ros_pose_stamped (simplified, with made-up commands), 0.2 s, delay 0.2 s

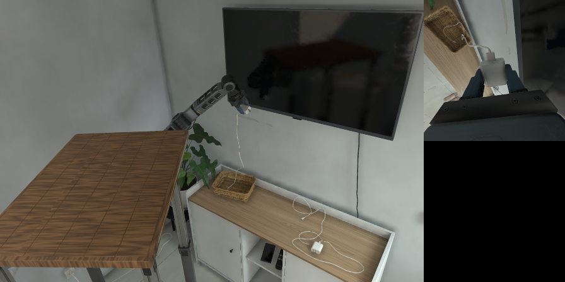R 731 -566 672, 37 -37 -85, 65 -55 53, 47. Camera -913 -553 1420, 86 10 -50, 7 -99 -8
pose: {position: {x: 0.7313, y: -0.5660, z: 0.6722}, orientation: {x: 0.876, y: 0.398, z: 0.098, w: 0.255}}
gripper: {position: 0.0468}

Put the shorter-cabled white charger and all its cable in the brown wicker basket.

pose: {position: {x: 0.6521, y: -0.5467, z: 0.6284}, orientation: {x: 0.939, y: 0.263, z: 0.104, w: 0.193}}
gripper: {position: 0.0372}
